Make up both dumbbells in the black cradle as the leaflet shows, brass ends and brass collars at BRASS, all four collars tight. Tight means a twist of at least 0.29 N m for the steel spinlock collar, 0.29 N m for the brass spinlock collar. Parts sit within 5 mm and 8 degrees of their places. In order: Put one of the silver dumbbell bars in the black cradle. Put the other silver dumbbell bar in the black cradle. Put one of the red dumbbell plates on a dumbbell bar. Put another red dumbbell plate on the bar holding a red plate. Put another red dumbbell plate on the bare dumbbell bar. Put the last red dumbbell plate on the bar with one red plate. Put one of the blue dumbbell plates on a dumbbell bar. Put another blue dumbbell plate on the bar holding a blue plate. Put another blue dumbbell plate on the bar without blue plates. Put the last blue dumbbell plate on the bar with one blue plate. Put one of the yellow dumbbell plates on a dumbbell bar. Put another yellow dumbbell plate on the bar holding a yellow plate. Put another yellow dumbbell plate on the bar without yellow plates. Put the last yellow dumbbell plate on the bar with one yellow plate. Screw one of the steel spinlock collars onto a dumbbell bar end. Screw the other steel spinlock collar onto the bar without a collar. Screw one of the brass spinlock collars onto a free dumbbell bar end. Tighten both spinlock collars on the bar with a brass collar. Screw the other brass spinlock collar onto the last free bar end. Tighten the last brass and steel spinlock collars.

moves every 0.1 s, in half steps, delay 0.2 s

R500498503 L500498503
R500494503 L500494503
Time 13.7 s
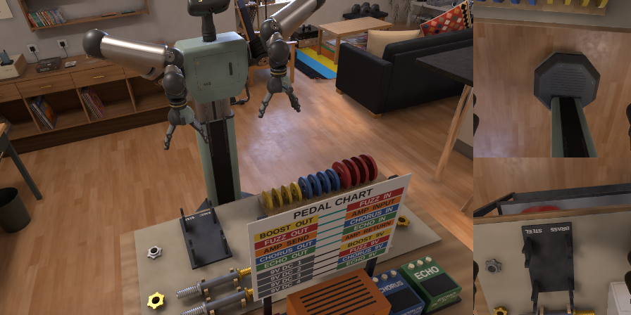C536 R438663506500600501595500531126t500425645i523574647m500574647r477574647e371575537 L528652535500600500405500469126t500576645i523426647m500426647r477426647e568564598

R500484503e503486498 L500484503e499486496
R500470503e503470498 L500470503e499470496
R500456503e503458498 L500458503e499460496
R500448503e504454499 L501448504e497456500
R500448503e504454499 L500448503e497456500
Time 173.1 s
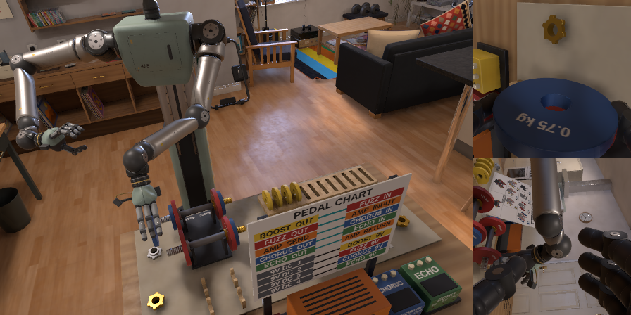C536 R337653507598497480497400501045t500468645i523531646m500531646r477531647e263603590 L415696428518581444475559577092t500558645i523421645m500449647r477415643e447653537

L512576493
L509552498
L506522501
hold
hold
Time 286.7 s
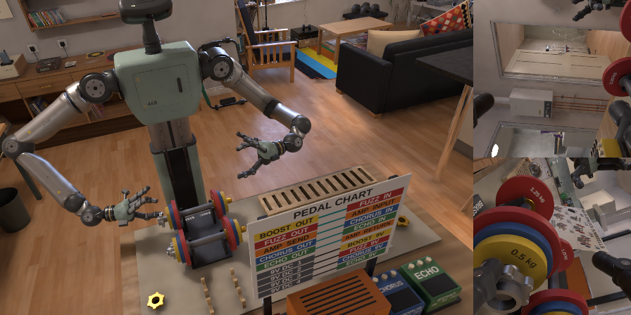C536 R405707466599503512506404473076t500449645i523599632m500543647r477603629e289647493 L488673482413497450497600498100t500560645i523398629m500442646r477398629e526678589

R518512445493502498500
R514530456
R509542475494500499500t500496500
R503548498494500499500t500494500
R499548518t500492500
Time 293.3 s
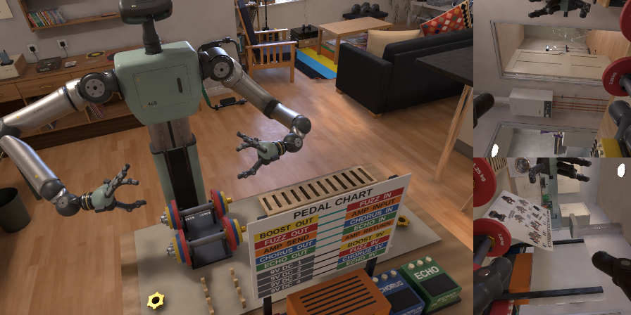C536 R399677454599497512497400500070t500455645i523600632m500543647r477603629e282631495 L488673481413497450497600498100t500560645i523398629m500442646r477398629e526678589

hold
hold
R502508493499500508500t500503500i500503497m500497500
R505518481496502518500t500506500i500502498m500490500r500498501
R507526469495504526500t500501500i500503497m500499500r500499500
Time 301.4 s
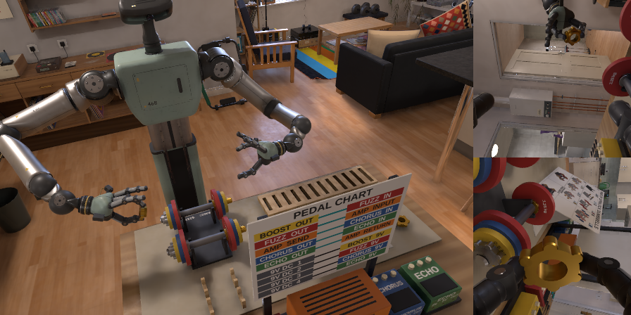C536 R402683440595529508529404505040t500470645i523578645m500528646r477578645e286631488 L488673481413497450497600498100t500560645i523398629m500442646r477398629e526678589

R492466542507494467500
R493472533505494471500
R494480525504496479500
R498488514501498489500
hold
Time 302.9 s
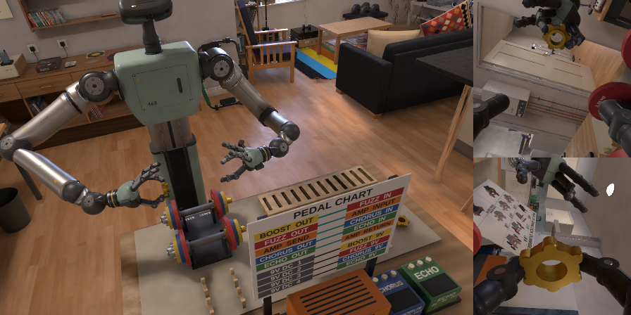C536 R423676456599492515489404525039t500470645i523578644m500527646r477578645e291644487 L471676474413501451488596524076t500550645i523398629m500457646r477398629e520684583

R577504521475502494500 L444506477525500509500t500502500m500505500
R555502515482500496500 L462504487518500506500t500493500i500503503m500518498r500503503
R527502509490500497500 L481500495510500503500t500498500i500499500m500501500r500499500
L493498501t500495500
Lt500498500m500492501r500499499
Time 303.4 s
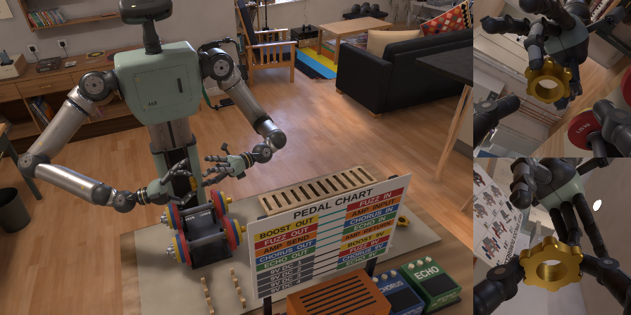C536 R444678461598488516482413547039t500470645i523578644m500527646r477578645e305658480 L457678467412506452481587546058t500544645i523399630m500468646r477398630e513689574

hold
hold
hold
L491496492502500499500
L482494484504500499500r500498498
L475496484
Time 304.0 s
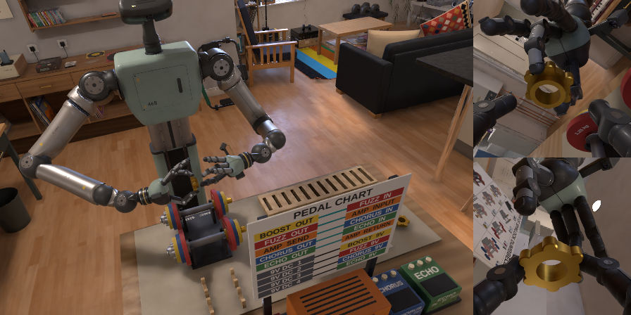C536 R444678461598488516482414547039t500470645i523578644m500527646r477578645e306658480 L456678467413506452481587546062t500541645i523398630m500461647r477399630e513689573

L473498488502498499500
L474498492
L478496497
L489498499
hold
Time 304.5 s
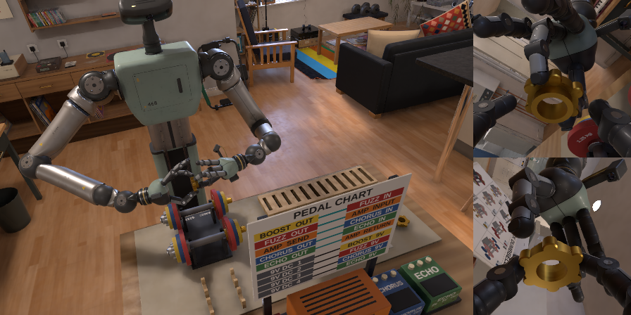C536 R444678461598488516482413547039t500470645i523578644m500527646r477578645e306658480 L451678463413508452481586548062t500541645i523398630m500461647r477399631e511691569

R501498502
L500498503
Lt500498500m500502500r500498498
Lt500495500m500505500
Lt500492500m500509500
Lt500489500m500511500r500498498
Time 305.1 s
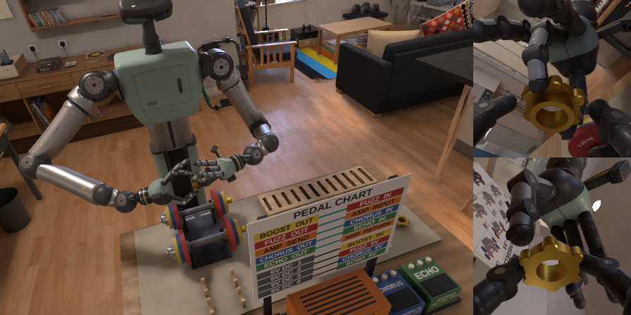C536 R444678461598488516482413547039t500470645i523578644m500527646r477578645e306658480 L449677462413508451481586548061t500541645i523398630m500462647r477399631e510691568

Lt500488500m500512500
Lt500488500m500505500
Lt500497499m500507498r500498498
Lt500488496i500502502m500523492r500501500
Lt500479492i500505504m500537484r500503503
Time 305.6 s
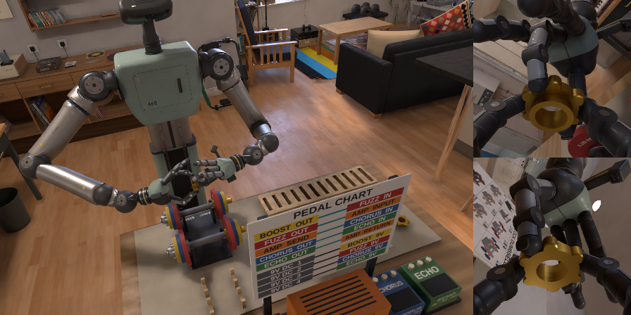C536 R444678461598488516482414547039t500470645i523578644m500527646r477578645e306658480 L449677462413508451481586548042t500531645i523398630m500471647r477400632e510691568

Lt500476491i500508506m500538483r500505504
Lt500474491i500507505m500538483r500505504
Li500507505r500505504
Li500507504r500505503
Li500507504
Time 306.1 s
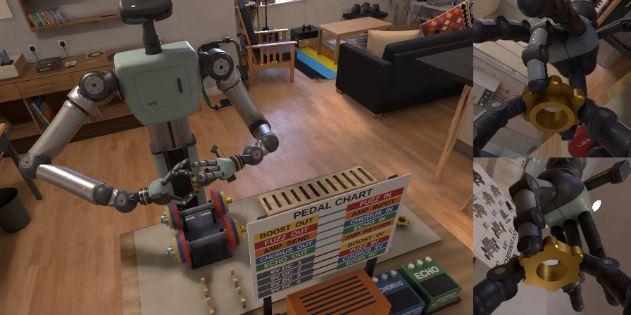C536 R445678461598488516482413547039t500470645i523578644m500527646r477578645e306658480 L449677462413508451481586548040t500530645i523406636m500473646r477406637e510691568

Li500507504r500503502
Rt500520494i500500501m500471489 Li500507504r500506503
Rt500507499i500500501m500490498 Li500507504
Rt500499500i500499500m500500501
Ri500499500m500501500 Li500504502r500505502
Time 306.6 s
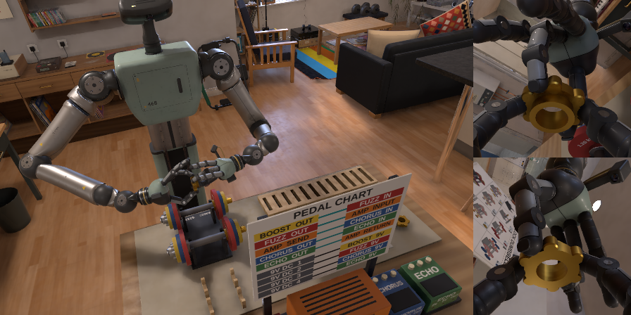C536 R445678461598488516482413547039t500470645i523579645m500527646r477578645e306658480 L449677462413508451481586548040t500530645i523417643m500473646r477414642e510691568

hold
Rt500500499m500500499 Lr500505502
Rt500498500i500502499m500503500r500502499
Rt500493500i500510495m500508500r500509495
Rt500489500i500514492m500510500r500514492
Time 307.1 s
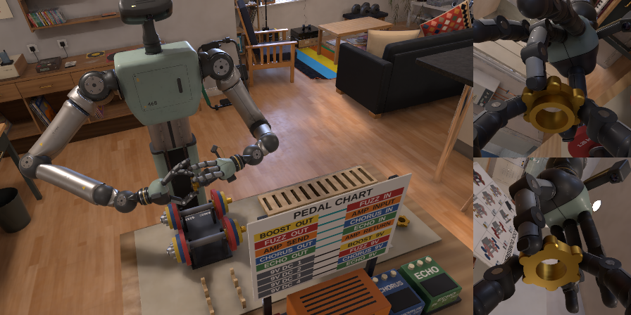C536 R444678461598488516482413547044t500467645i523578645m500529646r477578645e306658480 L449677462413508451481586548039t500530645i523422645m500473646r477420644e510691568

Rt500491500i500514492m500508500r500515491
Rt500496500i500512492r500514490
Ri500509493r500511492
R497498502i500508494r500507494 L502498503
R485498497r500504497 L512498506
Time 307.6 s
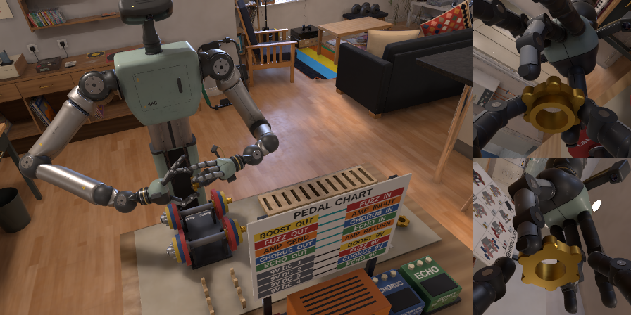C536 R445678461598488516482414547063t500458645i523595635m500539646r477596634e306658480 L449677462413508451481586548039t500530645i523422645m500473646r477422645e510691568

R469500493i500504497r500502498 L524498512
R452500487e474472505 L537498515
R438498482 L546498517
R419500471r500503497 L564500521e525484516
R408506463r500503498 L581502526e536476520
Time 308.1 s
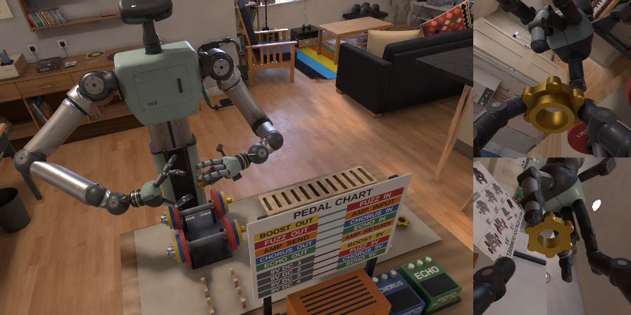C536 R438678459598488516482413547063t500458645i523602630m500539646r477601631e302655481 L454677464413508451481586548039t500530645i523422645m500473646r477422645e512690570

R417510458511500504500 L589506520e560458525
R432516459523500507500r500502498 L593514512497502500500e563454517
R452522458532500508500 L591524500494502499500
R464526454536500510500 L587530491494500499500
R469528453537500512500 L579540481494500499500e547456476
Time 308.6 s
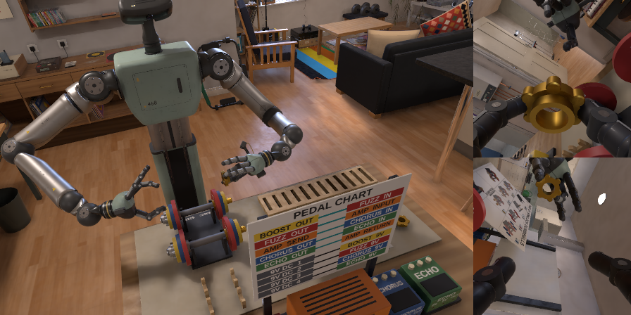C536 R415681448598490515486408537063t500458645i523602629m500539646r477602629e293646486 L478680469413508452482586547039t500530645i523422645m500473646r477422645e524681576

R472532454534500511500 L570550476493502498500e546454462
R480544455533500510500 L556564471e528468445
R490558457529500508500 L537574466497500500500
R502578460518500506500 L517582467e503484429
R515594463 L504584466e499484427
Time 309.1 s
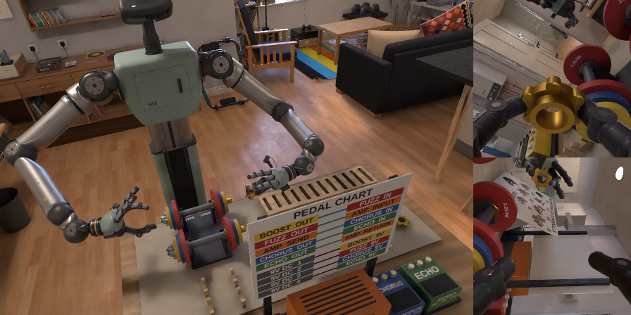C536 R408691435599496512495400505063t500458645i523602629m500539646r477603629e295648484 L497694462412506452482589543039t500530645i523422645m500473646r477422645e535671568

R525600468 L497586467e490486419
R528594474 L493582468e480488409
R525576480 L492568473e477488414
R517556489 L494548482e478490433
R508528497 L498524494
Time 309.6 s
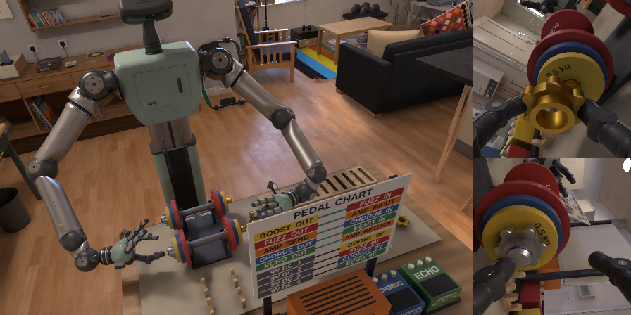C536 R412714426599497513497400500063t500458645i523602629m500539646r477603629e313661477 L498715454412505452482589542039t500530645i523422645m500473646r477422645e533668547

hold
L498498504
hold
hold
hold
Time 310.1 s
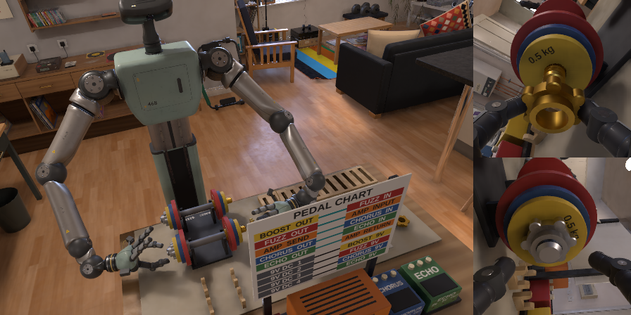C536 R415722424599497512497400500063t500458645i523602629m500539646r477603629e320665475 L497722451413505452482589542039t500530645i523422645m500473646r477422645e531666539

hold
L497494502
hold
hold
hold
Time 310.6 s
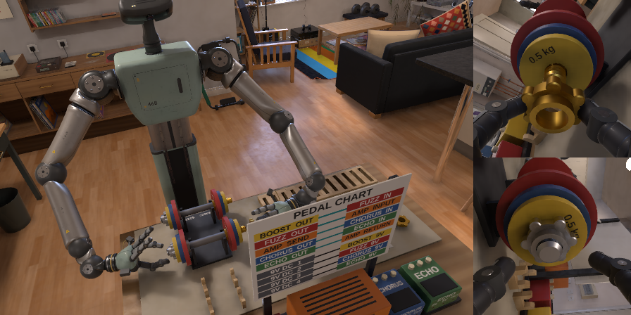C536 R415722424599497512497400500063t500458645i523602629m500539646r477603629e320665475 L497722451413506452482589542039t500530645i523422645m500473646r477422645e531666539

L486496501499500498500
L475496497500500497500
L475496497
L480496498
L483496498
L485496497
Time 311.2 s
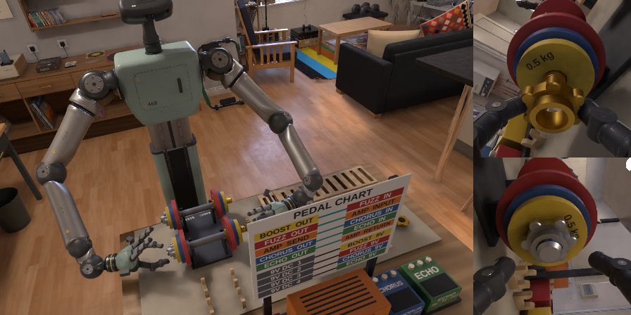C536 R415722424599497512497400500063t500458645i523602629m500539646r477603629e320665475 L494722450413507452484589542039t500530645i523422645m500473646r477422645e530669541

L486498498
L487498500497500500500
L490498500484500495500
L490498500470500491500
R498498501 L491498502463500488500
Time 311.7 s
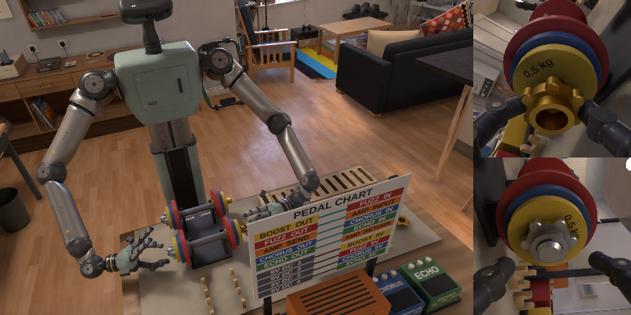C536 R415722424599497512497400500063t500458645i523602629m500539646r477603629e320665475 L490722449413507452484589542039t500530645i523422645m500473646r477422645e529670542

L491498502462500487500
L491498502462500487500
L491498502463500488500
L491498502463500488500
L491498502460500488500
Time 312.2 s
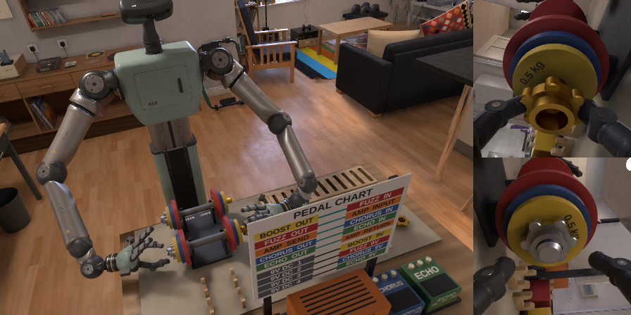C536 R415722424599497512497400500063t500458645i523602629m500539646r477603629e320665475 L490722449413501451494599512039t500529644i523422645m500473646r477422645e529670542

L491498502460500488500
L491498502465500487500
L491496502478502492500
hold
hold
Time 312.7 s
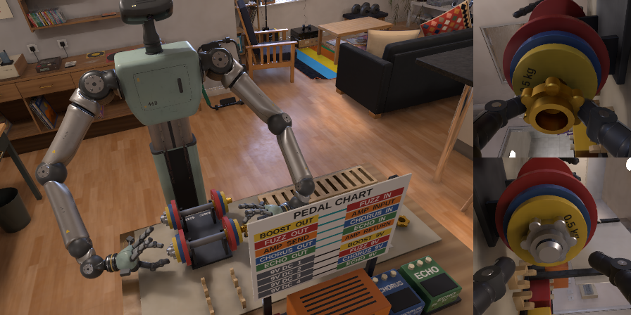C536 R415722424599497512497400500063t500458645i523602629m500539646r477603629e320665475 L490722449413494452505597478039t500530644i523422645m500473646r477422645e529669540

L499496506498500501500
L505496506
L505496506
hold
hold
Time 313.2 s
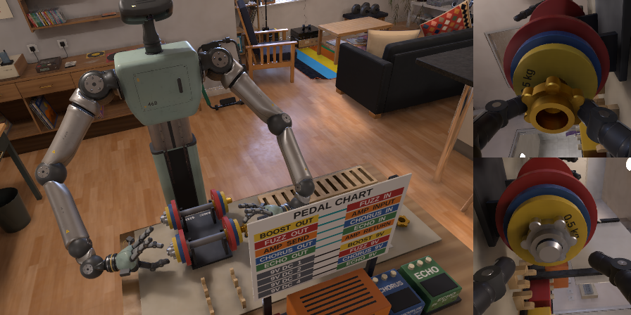C536 R415722424599497512497400500063t500458645i523602629m500539646r477603629e319665475 L490722449412493452505597475039t500530645i523422645m500473646r477422645e529669539

Lt500480494m500529489
Lt500493499m500510498
L502494506500500500500t500501500m500500501
Lm500499500
L502492506501500502500t500500499
L501490504503500500500m500499499
L498490504503500500500t500500499m500497500
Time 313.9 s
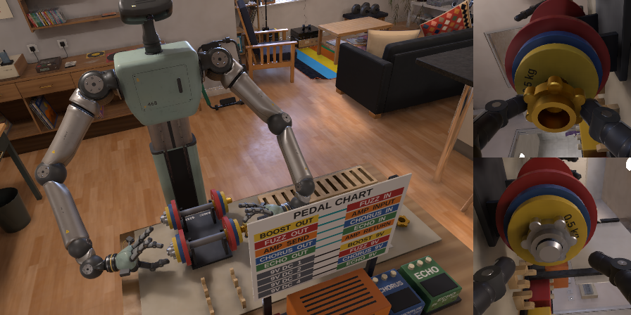C536 R415722424599497512497400500063t500458645i523602629m500539646r477603629e320665475 L491722449412493452505597475043t500533645i523422645m500472647r477422645e529669540

L498490504504500502500t500503500i500492496m500492500r500492496
L497488502504500502500t500506499i500486492m500489500r500484491
L497488502504500502500t500510500i500486492m500488500r500483491
L497488502504500502500t500509500i500487491r500488492
L497488500504502502500t500507500i500488491r500490492
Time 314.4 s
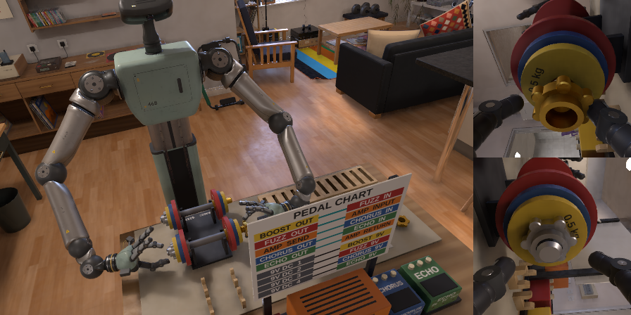C536 R415722424599497512497400500063t500458645i523602629m500539646r477603629e320665475 L491720449412493452504598478057t500540645i523415642m500466646r477415641e530669542

L503482485r500493494
L507472469t500499500
L505460474t500497500i500498498r500497498
L501452489t500495500
L495452509t500494500i500499499
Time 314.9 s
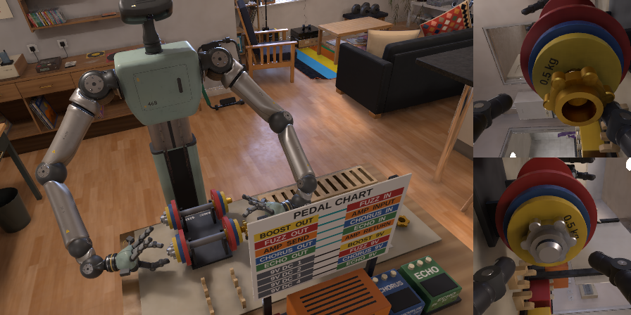C536 R415722424599497512497400500063t500458645i523602629m500539646r477603629e320665475 L491717447412493453503598481075t500550645i523399631m500458646r477400631e530667539

L489456529498500501500t500493500
L484470545t500492500
L479488557
L476510557
L478528547501500502500t500502501
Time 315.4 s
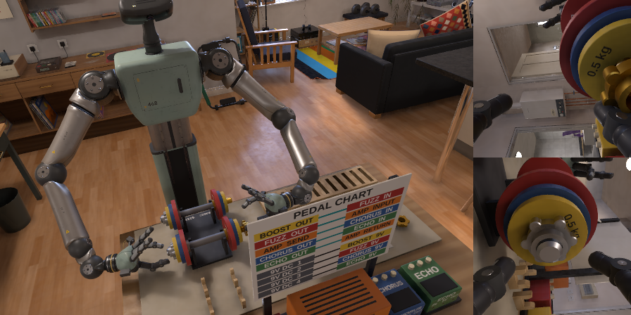C536 R415722424599497512497400500063t500458645i523602629m500539646r477603629e319665475 L491705446412493452503598479071t500546645i523398629m500458646r477397629e534668549

L485542529t500504501
L493550513t500507501
L498552494t500510501
L505546474t500514501
L510528457t500513500
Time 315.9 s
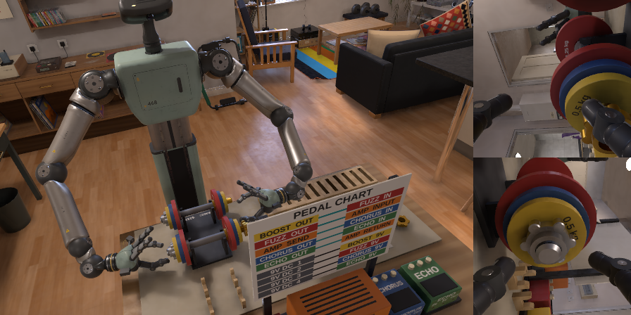C536 R415722424599497512497400500063t500458645i523602629m500539646r477603629e320665475 L487711458412492453503598480060t500535644i523398629m500458646r477398629e533671557

L514510449t500510499
L512488453496500498500t500505499
L509472463
L506458478t500499500
L501452492t500496500
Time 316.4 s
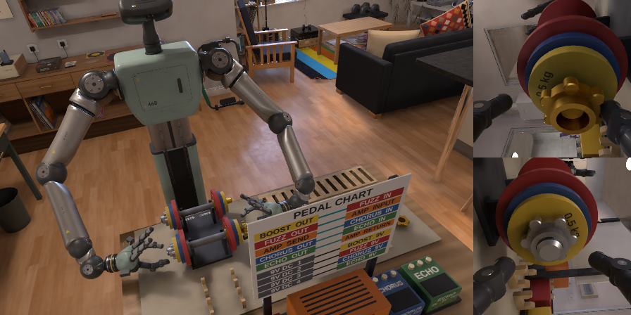C536 R415722424599497512497400500063t500458645i523602629m500539646r477603629e320665475 L489717447412492453502598480077t500552645i523398629m500458646r477398629e529669541

L494452512t500493501
R500498503 L488458530t500491501
L483472546500500500500t500490501e504522558
L477492558t500490500
L475516560t500495500
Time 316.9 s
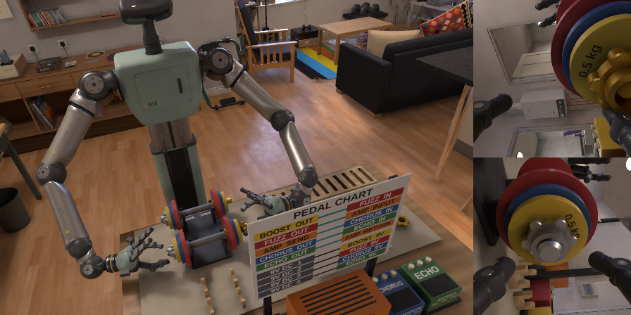C536 R415722424599497512497400500063t500458645i523602629m500539646r477603629e320665475 L490707444412493452504597478078t500554644i523398629m500458646r477398629e533668546

L480532549
L486544528t500504500
L493552511t500506500
L500552490500500500500t500510500
L505544471t500513501
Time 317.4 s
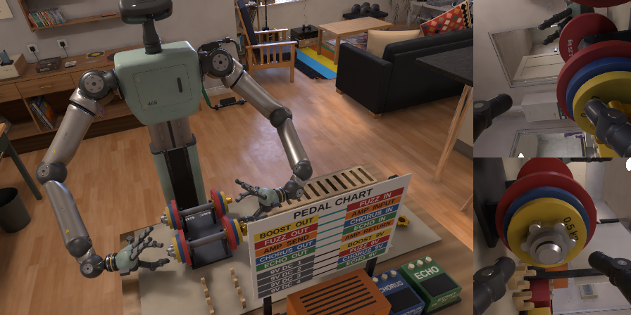C536 R415722425599497512497400500063t500458645i523602629m500539646r477603629e320665475 L486708456412493452504597477063t500538645i523398629m500458646r477398629e532673557

L510528457t500513501
L514506449t500510500
L513486452
L509470463
L504458479t500499500
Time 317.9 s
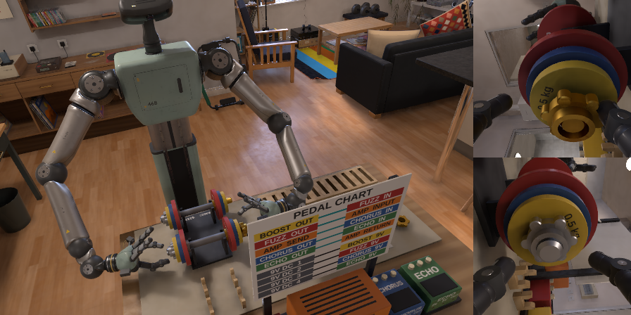C536 R415722424599497512497400500063t500458645i523602629m500539646r477603629e320666475 L487718451412492453503598478073t500548645i523398629m500458646r477398629e529671543

L501454494497500500500t500496500
L500468503t500494501
Lt500491501
Lt500490501
Lt500490500
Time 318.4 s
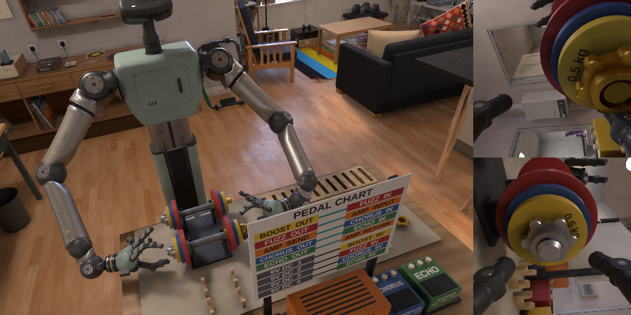C536 R415722424599497512497400500063t500458645i523602629m500539646r477603629e319665475 L489710443412492453504597476079t500554644i523398629m500458646r477398629e530668541

Lt500490500
hold
Lt500493500
L492490516
L486476528
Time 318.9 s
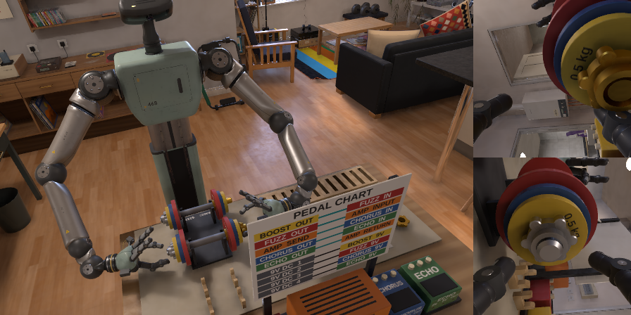C536 R415722424599497512497400500063t500458645i523602629m500539646r477603629e320665475 L489709443412492453504597476070t500545645i523398629m500458646r477398629e530668541

L483476543
L479488554503500500500t500499500
L479508554t500502500
L481524548t500504500
L487538533t500505500
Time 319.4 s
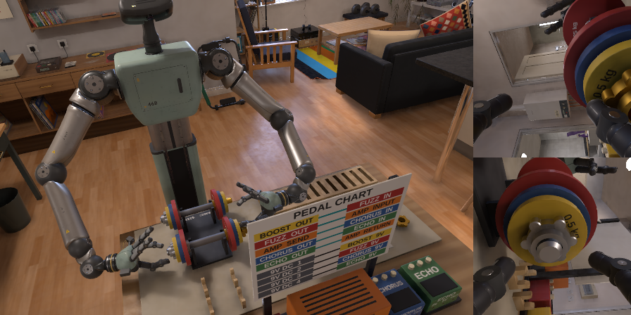C536 R415722424599497512497400500063t500458645i523602629m500539646r477603629e320665475 L487704450412492452505597476064t500539645i523398629m500458646r477398629e532671552

L492548516t500506500
L496550495500500500500t500508500
L503546478497500500500t500509500
L508532461t500510500
L512512450t500509500
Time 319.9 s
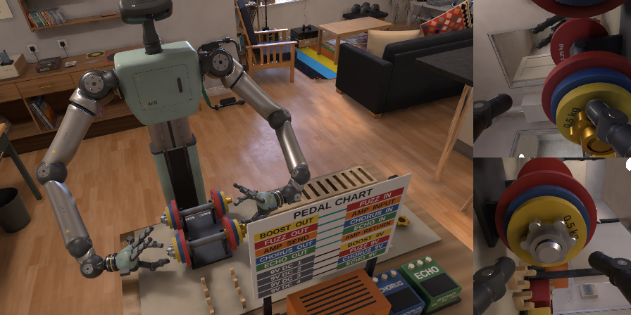C536 R415722424599497512497400500063t500458645i523602629m500539646r477603629e320665475 L484712457412492453504597477064t500539645i523398629m500458646r477398629e530674555

L512490450
L510472457t500502500
L505460474t500499500
L500450490t500496500
L493450511t500494500
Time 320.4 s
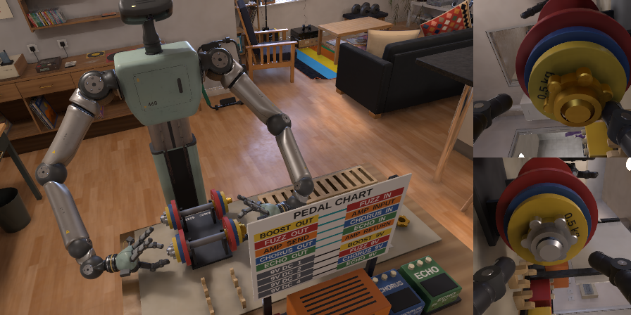C536 R415722424599497512497400500063t500458645i523602629m500539646r477603629e320665475 L487716445412492453504597476077t500552644i523398629m500458646r477398629e528669539

L488456527497500500500t500491501
L483470543t500489501
L479488557t500489501
L475512560t500493500
L478530550t500498500
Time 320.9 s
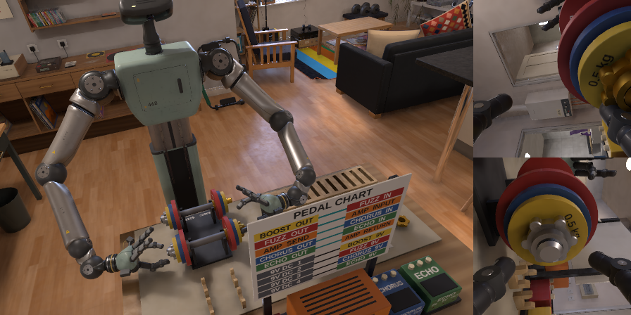C536 R415722424599497512497400500063t500458645i523602629m500539646r477603629e320665475 L487704446413492452506596473073t500548645i523398629m500458646r477398629e531671549

L486542531t500501500
L494550512t500504500
L499552493t500507501
L506546475500500500500t500511501
L508538471t500513501
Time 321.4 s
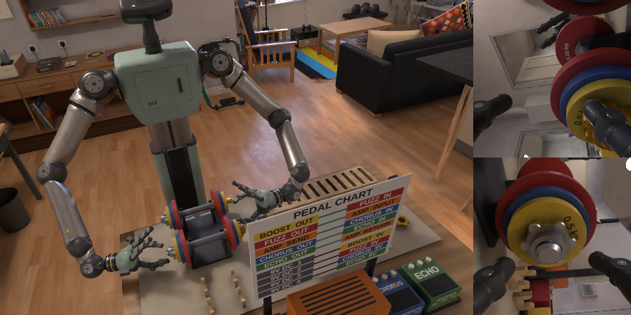C536 R415722424599497512497400500063t500458645i523602629m500539646r477603629e320665475 L483710457412492453505596474061t500536644i523398629m500458646r477398629e531674557

L506530482t500513500
L511524484t500510500
L526516475t500506500
L529506475t500499500
L516500488499500498500t500496500
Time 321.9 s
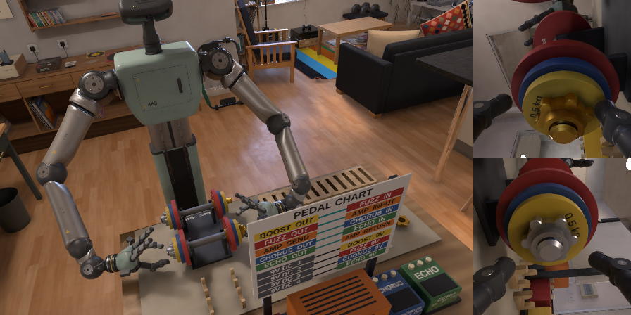C536 R415722424599497512497400500063t500458645i523602629m500539646r477603629e320665475 L485721453412492453504597475071t500546645i523398629m500458646r477398629e528672544

Lt500495500
hold
hold
hold
hold
